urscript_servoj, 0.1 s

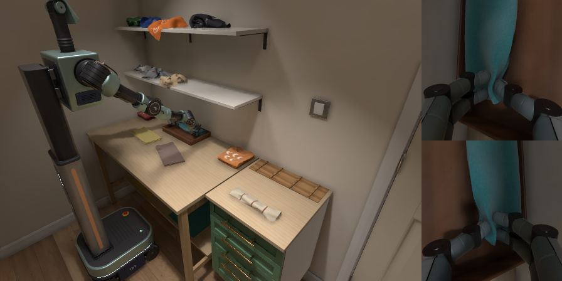R joints 44 -4 22 34 -33 -29, 721 -107 55, 55 37 -75, 80 0 59, 2, tips 0 -9 145, 12 9 146, -12 10 146. L joints 45 -3 19 37 -33 -32, 722 116 54, 55 -38 -75, -81 0 -59, 3, tips 0 11 145, 12 -9 145, -12 -10 145. Torso joints 829. Base. Camera -274 -1313 816, 60 64 -48, 72 -70 -3
servoj([0.7662, -0.0706, 0.3780, 0.5887, -0.5810, -0.4988]) # right
rq_move(252) # right
set_thumb([0.000, -0.009, 0.145]) # right
set_index([0.012, 0.009, 0.146]) # right
set_middle([-0.012, 0.010, 0.146]) # right
servoj([0.7914, -0.0522, 0.3303, 0.6468, -0.5798, -0.5542]) # left
rq_move(249) # left
set_thumb([0.000, 0.011, 0.145]) # left
set_index([0.012, -0.009, 0.145]) # left
set_middle([-0.012, -0.010, 0.145]) # left
set_torso([0.829])
set_base([0.000, 0.000, 0.0000])

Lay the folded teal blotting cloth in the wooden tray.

servoj([0.8086, -0.0691, 0.2892, 0.5830, -0.6025, -0.4762]) # right
rq_move(255) # right
set_thumb([0.000, 0.000, 0.140]) # right
set_index([0.012, 0.003, 0.144]) # right
set_middle([-0.012, 0.002, 0.143]) # right
servoj([0.8332, -0.0519, 0.2416, 0.6312, -0.5950, -0.5307]) # left
rq_move(255) # left
set_thumb([0.000, 0.003, 0.141]) # left
set_index([0.012, -0.004, 0.143]) # left
set_middle([-0.012, -0.004, 0.143]) # left
set_base([0.000, 0.000, 0.0001])
